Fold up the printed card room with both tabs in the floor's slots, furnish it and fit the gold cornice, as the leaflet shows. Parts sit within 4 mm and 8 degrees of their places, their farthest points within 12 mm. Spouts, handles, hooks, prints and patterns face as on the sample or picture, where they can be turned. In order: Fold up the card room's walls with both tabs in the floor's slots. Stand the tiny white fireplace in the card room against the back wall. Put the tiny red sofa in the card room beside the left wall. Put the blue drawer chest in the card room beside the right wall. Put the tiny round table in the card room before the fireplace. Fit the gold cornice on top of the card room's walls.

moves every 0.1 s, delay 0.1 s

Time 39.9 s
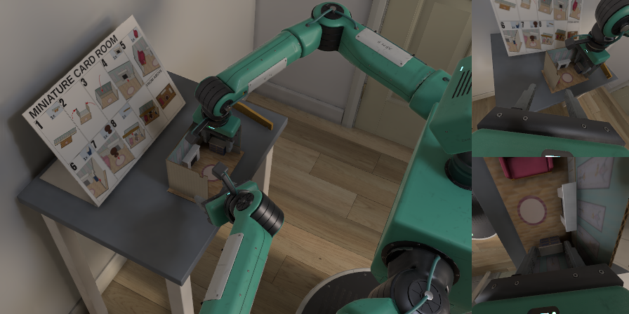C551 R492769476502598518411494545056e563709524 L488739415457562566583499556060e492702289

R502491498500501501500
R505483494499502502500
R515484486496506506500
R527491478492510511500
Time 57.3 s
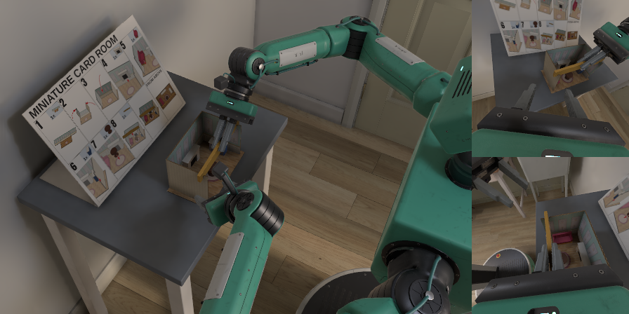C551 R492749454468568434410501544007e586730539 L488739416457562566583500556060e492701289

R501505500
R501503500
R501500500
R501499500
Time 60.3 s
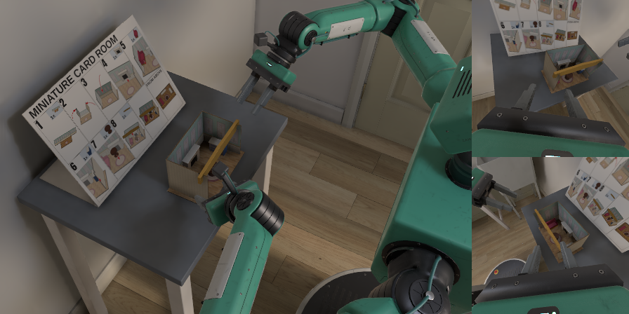C551 R509731473445568451434501575040e613718550 L488739416457562566583500556060e492701289

R501499499
hold
hold
hold
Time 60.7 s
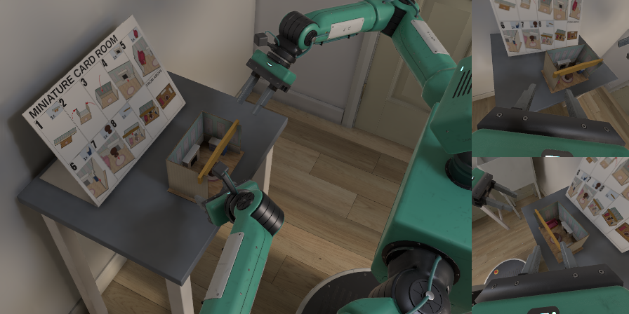C551 R509731473445568451434501575040e613718550 L488739416457562566583500556060e492701289

done
